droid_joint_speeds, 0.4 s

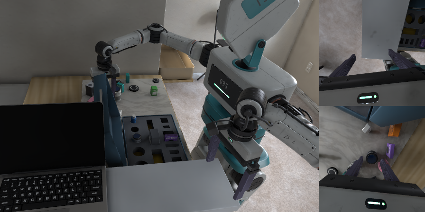R joints 96 60 -98 83 -87 88 -70, 505 -406 952, -1 0 -100, 100 4 -1, 67. L joints 128 68 -96 114 116 -111 50, 350 320 1147, 0 0 -100, 0 -100 0, 128. Torso joints 385. Base. Camera 770 664 1749, -38 -70 -61, -91 40 10

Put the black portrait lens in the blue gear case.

[-0.14, 0.00, -0.02, 0.00, -0.04, -0.17, 0.00, 0.48, 0.00, 0.00, 0.00, 0.00, 0.00, 0.00, 0.00, 0.00, 0.000, 0.000, 0.000, 0.000]
